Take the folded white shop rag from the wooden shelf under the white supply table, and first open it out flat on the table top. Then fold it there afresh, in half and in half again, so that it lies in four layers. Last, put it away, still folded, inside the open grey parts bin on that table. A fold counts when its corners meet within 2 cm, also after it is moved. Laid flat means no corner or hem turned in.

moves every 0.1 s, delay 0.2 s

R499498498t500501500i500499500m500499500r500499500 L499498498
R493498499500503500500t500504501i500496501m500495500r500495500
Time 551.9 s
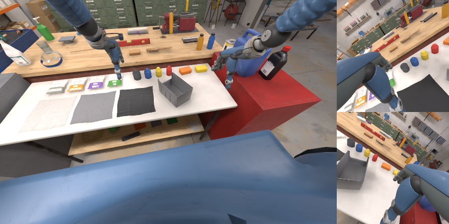C555 R586612400500600500481500598154t526483696i537667699m507668700r478668694e606454309 L422609419500600500519500402154t526517696i537333698m507332700r478331694e441470305

R483499499500506500500t500505501i500495501m500494500r500494500
R469499500500511500500t500512501i500488501m500488500r500488500 L499499499
R456499500500516499500t500514501i500487500m500488500r500488500e414496519
R448499501500519499500t500513500i500489500m500488500r500488500e401499516
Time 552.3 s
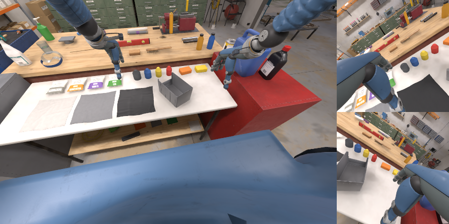C555 R583612400499600500485500599149t526487697i537662700m507663700r478663694e602453310 L422609419500600500519500402154t526517696i537333698m507332700r478331694e440470305

R444500500500521499500t500512500i500490500m500488500r500488500e394503510
R444501500500521499500t500512500i500488500m500488500r500488500e393509504
R447501500501520499500t500513500i500489500m500488500r500488500e397514498
R451501500501519500500t500512500i500489500m500488500r500488500e401519492
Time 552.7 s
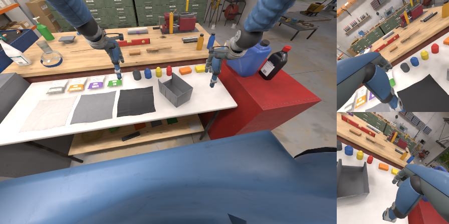C555 R567613401500600500508500600115t527505698i537646700m507646700r478646694e573451313 L422609419500600500519500402154t526517696i537333698m507332700r478331694e441470305

R458500500501515500500t500510500i500488500m500488500r500488500e414522490
R471500500500510500500t500509500i500489500m500488500r500488500e437520492
R482500499500506500500t500509500i500488500m500488500r500488500e460516496
R489499500500503500500t500509500i500488500m500488500r500488500e475513500
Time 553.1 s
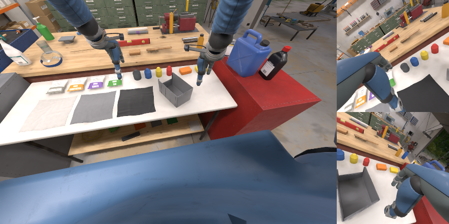C555 R552613401500600500529500596086t527519698i537630700m507631700r478631694e540455309 L423609419500600500519500402154t526517696i537333698m507332700r478331694e442470305

R493499499500503500500t500509500i500488500m500488500r500488500e481511501
R493499500500503500500t500509500i500494500m500495500r500495500e481511501
R493499499501503500500t500509500i500495500m500495500r500495500e480513501
R492499499501503500500t500503499i500496499r500498500
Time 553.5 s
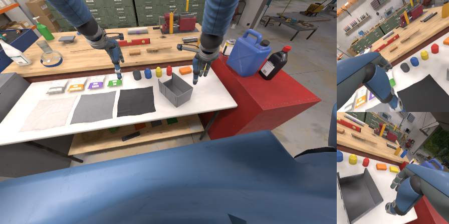C555 R548614402500600500534500594060t527530698i537616700m507616700r478616694e528458306 L423609419500600500519500402154t526517696i537333698m507332700r478331694e442470305

R492499499501503500500t499500500i500498500e479513500
R493499500500503500500t500502500i500497500e482512501
R493499500500503500500t501511499i500494499m500498499e485511502
R492500499500503500500t500501500i500499500m500499500e485512502
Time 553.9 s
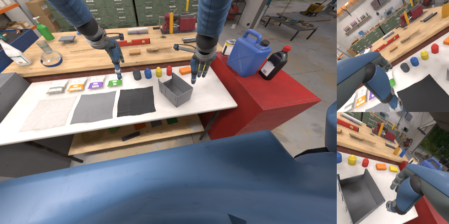C555 R546614402500600500538500593052t526534698i537612700m507613700r478613694e523460304 L423609419500600500519500402154t526517696i537333698m507332700r478331694e442470305

R492500499500503500500t500499500i500502500e487511502
R492500499501503500500t499496501i500504501e490510503
R493500499501503500500e491509504
R485503498500505500500t500501500i500499500r500498500e507503511
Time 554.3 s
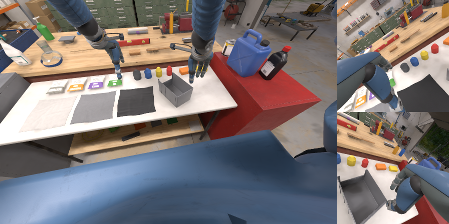C555 R543614402500600500541500591047t527538698i537611700m507612699r478613694e520461304 L423609419500600500519500402154t526517696i537333698m507332700r478331694e442470305

R469507499500511500500t500505499i500496499m500498499e526499522
R452512498499517501500t500503500i500498500m500499500e541500536
R440516498499521501500t500505500i500498500m500499500e542510546
R434517500499523501500t500499500i500501500e535524553
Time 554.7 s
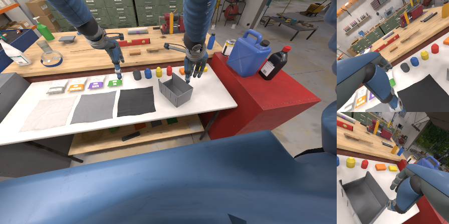C555 R536615403501600501549499587044t526540698i537609699m507611699r478612694e518462303 L423609419500600500519500402154t526517696i537333698m507332700r478331694e442470305

R431518501500523501500e527538557
R435519501500523502500e519547557
R445516501500519502500e512547549
R460512501500514503500e508541539
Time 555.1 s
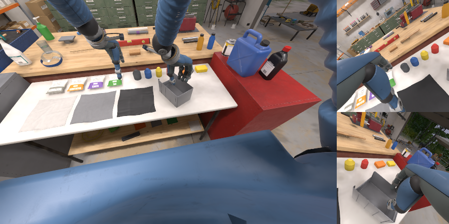C555 R515621403502600501570498571044t526540698i537610699m507611699r478611694e527467316 L423609419500600500519500402154t526517696i537333698m507332700r478331694e442470305

R477507501500508503500e507527525
hold
hold
R502498500 L501498498
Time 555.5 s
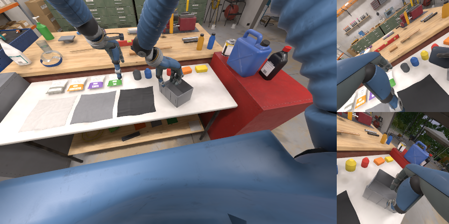C555 R502626403502600500581498558045t526539698i537610699m507610699r478611694e529479327 L423609419500600500519500402154t526517696i537333698m507332700r478331694e443470304

hold
hold
hold
hold
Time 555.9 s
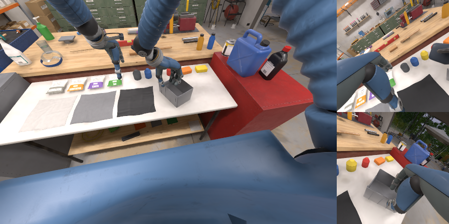C555 R501626403500600500581500559045t526539698i537610699m507610699r478611694e530479329 L423609419500600500519500402154t526517696i537333698m507332700r478331694e442470304

R501497499
hold
R501497498
hold
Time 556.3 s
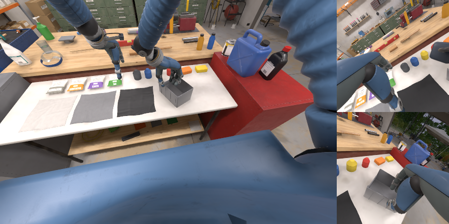C555 R501626403500600500581500559045t526539698i537610699m507610699r478611694e530479328 L423609419500600500519500402154t526517696i537333698m507332700r478331694e442470304

hold
hold
R501504499e502513510
R500511499e504518515
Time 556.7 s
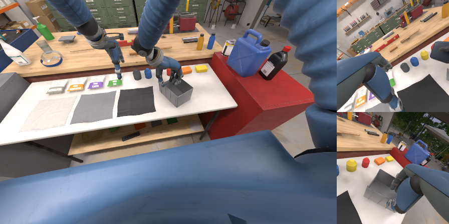C555 R501626403500600500581500559045t526539698i537610699m507610699r478611694e530479328 L423609419500600500519500402154t526517696i537333698m507332700r478331694e442470304

R500519499e507524520
R500524499e503528520
R500527499
R500528498
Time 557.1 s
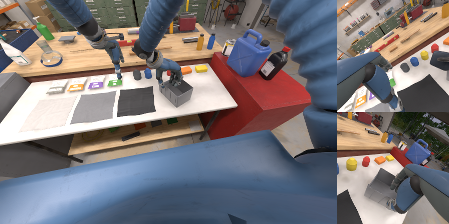C555 R501630403500600500581500559045t526539698i537610699m507610699r478611694e531482331 L423609419500600500519500402154t526517696i537333698m507332700r478331694e442470304

R500523499
R500518498
R500510499
hold
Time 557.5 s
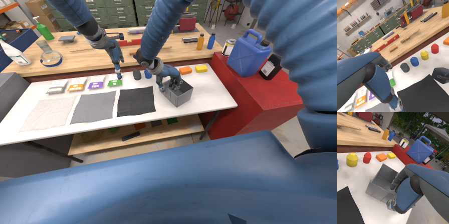C555 R501638403500600500581500559045t526539698i537610699m507610699r478611694e530488335 L423609419500600500519500402154t526517696i537333698m507332700r478331694e442470304

hold
Rt500503500i500497500m500496500r500496500
Rt500504500i500496500m500495500r500495500
Rr500495500
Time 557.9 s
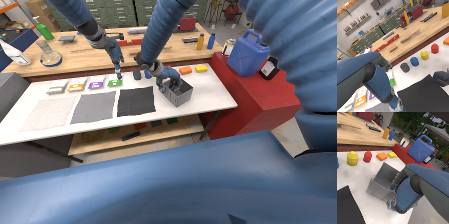C555 R501641403500600500581500559045t526540698i537610699m507610699r478611694e530490335 L423609419500600500519500402154t526517696i537333698m507332700r478331694e443470304

Rt500503500i500496500m500495500r500495500
Rt500503500i500496500m500495500r500495500
Rt500503500m500495500r500495500
Rt500503500i500496500m500495500r500495500
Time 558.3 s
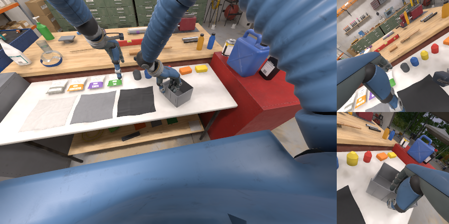C555 R501641403500600500581500559035t527544698i537605699m507604699r478604694e530490335 L423609419500600500519500402154t526517696i537333698m507332700r478331694e443470304

Rt500504500i500496500m500495500r500495500
Ri500496500m500495500r500495500
Rt500504500i500496500m500495500r500495500
Rt500504500i500496500m500495500r500495500
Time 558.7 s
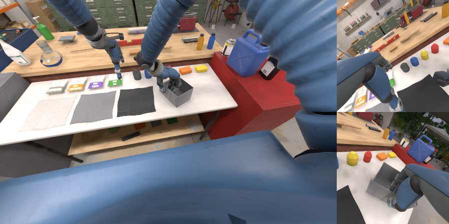C555 R501641403500600500581500559025t527548698i537600699m507597699r478598694e530490335 L423609419500600500519500402154t526517696i537333698m507332700r478331694e443470304

Rt500504500i500496500m500495500r500495500
Rt499504500i500496500m500495500r500495500
Rt499504500i500496500m500495500r500495500
Rt500504500i500496500m500495500r500495500
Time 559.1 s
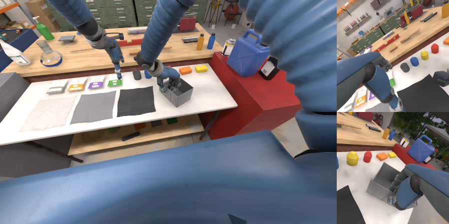C555 R501641403500600500581500559015t527552698i537595699m507591700r478592694e530490335 L423609419500600500519500402154t526517696i537333698m507332700r478331694e443470304

Rt500504500i500496500m500495500r500495500
Rt500504500i500496500
Rt500504500i500495500m500501500
Rt500499500i500495500
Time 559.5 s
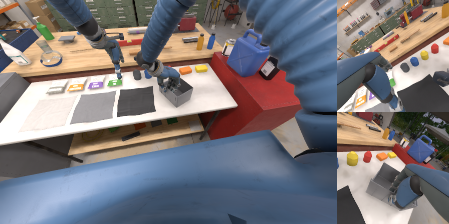C555 R501641403500600500581500559006t527557698i537591700m507586700r478587694e530490335 L423609419500600500519500402154t526517696i537333698m507332700r478331694e443470304

Rt500501500i501500500m500499500
Rt501509497i500497498m500495498r500498499
Rt502519494i500493496m500493497r500497499
Rt502525491i499488495m500492496r500496498
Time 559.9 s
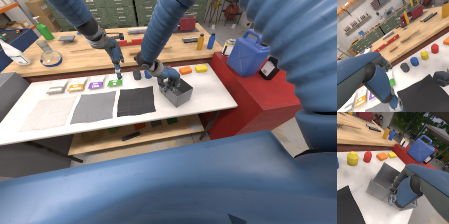C555 R501641403500600500581500559002t527558698i537586700m507586700r478585694e530490335 L423609419500600500519500402154t526517696i537333698m507332700r478331694e443470304

Rt502523492i499490496
hold
hold
hold
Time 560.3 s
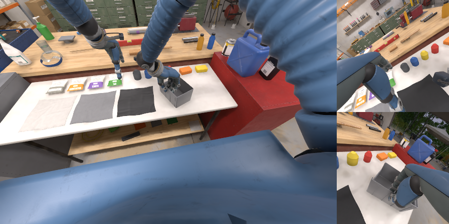C555 R501641403500600500581500559000t527561697i536585698m506584699r478584693e530490335 L423609419500600500519500402154t526517696i537333698m507332700r478331694e443470304

hold
R501497498
hold
hold
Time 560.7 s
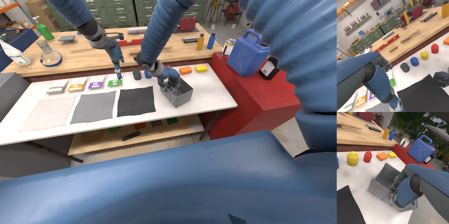C555 R501641403500600500581500559000t527561697i536585698m506584699r478583693e530490335 L423609419500600500519500402154t526517696i537333698m507332700r478331694e443470304

hold
hold
R508498502500501500500
R516498506500502500500
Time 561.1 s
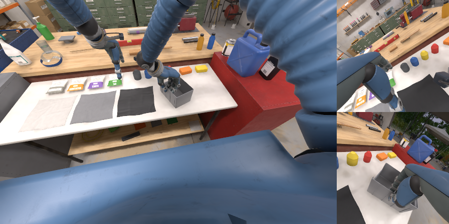C555 R501641403500600500581500559000t527561697i536585698m506584699r478583693e530490335 L423609419500600500519500402154t526517696i537333698m507332700r478331694e443470304

R528498511500503500500
R537498515500504500500e520505512
R543498517500505500500e522506513
R545498517500506500500e524506513
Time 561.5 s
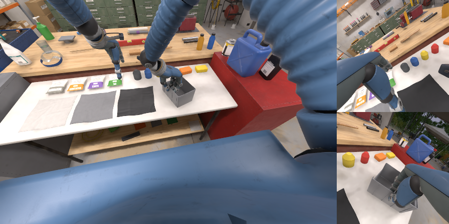C555 R506641405500600501582499557000t527561697i536585698m506584699r478583693e532490336 L423609419500600500519500402154t526517696i537333698m507332700r478331694e443470304

R545497517500506500500e525507513
R544497517500506500500e525508513
R544497518500506500500e524509513
R544498518500506499500
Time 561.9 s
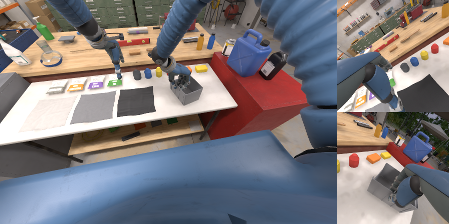C555 R521641411500600500586500552000t527561697i536585698m506584699r478583693e540489339 L423609419500600500519500402154t526517696i537333698m507332700r478331694e442470304

R544498518500506499500
R544498517500505499500
R544498517500505500500t501521493i500488496m501493497
R544497517501505500500
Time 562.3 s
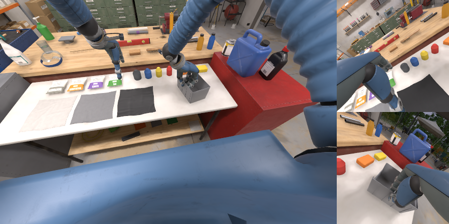C555 R535641418500600500589500546000t527562697i536585698m506584699r478582693e548490342 L423609419500600500519500402154t526517696i537333698m507332700r478331694e442470304

R544497518501506499500e521513510
R544497517501506499500r501500500e519514510
R544498517500506499500e520516510
R543497517500505500500
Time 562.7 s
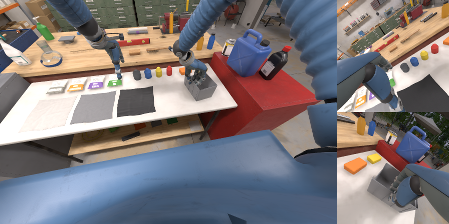C555 R549641424499600500591501540000t527561697i537585699m507584699r478582693e557491345 L423609419500600500519500402154t526517696i537333698m507332700r478331694e442470304

R543497518500505499500
R544497518501505499500
R543497517501506499500
R542497517501506500500
